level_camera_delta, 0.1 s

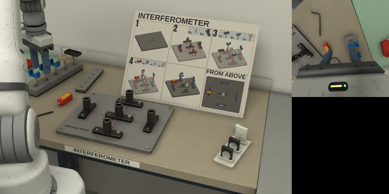R -339 555 1148, 0 100 0, -72 0 69, 53. Base. Camera 670, 1 50 87, 100 -1 0

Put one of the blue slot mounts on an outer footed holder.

R471505527500476500500 B500500500
